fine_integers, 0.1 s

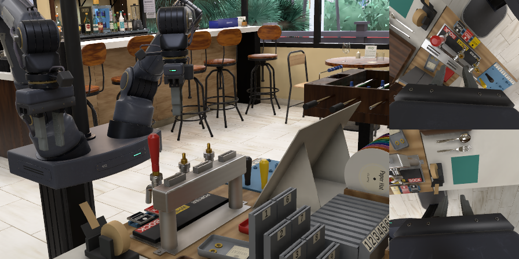R 431 -412 311, 0 0 -100, 0 -100 0, 30. L 490 -71 326, 1 -1 -100, -58 81 -1, 41. Base. Camera 1292 -952 579, -63 74 -25, 77 64 -4
43051,-41221,31142,31397,28,-43,2959,48989,-7103,32557,-9578,29880,-121,4133,0,0,0

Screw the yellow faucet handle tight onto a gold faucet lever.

43049,-41189,31154,31381,26,-40,2958,50077,-656,30686,-15970,27087,-25,4132,2,-3,-1
